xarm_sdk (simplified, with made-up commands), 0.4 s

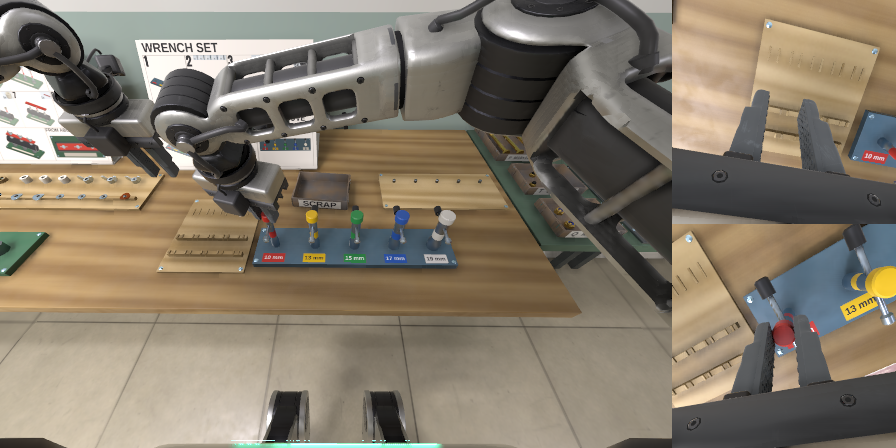R 406 124 110, 25 -7 -97, -29 -96 0, 18. L 472 312 155, 21 -1 -98, -1 -100 0, 25. Base. Head 0 50. Camera 117 0 425, 64 0 -77, 0 -100 0
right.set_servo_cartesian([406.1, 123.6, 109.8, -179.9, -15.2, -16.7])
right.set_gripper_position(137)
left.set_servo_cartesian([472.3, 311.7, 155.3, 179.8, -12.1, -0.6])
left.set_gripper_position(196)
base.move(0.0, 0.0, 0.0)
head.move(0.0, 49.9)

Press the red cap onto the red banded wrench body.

right.set_servo_cartesian([406.3, 123.6, 109.8, -179.9, -15.2, -16.7])
right.set_gripper_position(261)
left.set_servo_cartesian([472.5, 311.7, 155.7, 179.8, -12.1, -0.6])
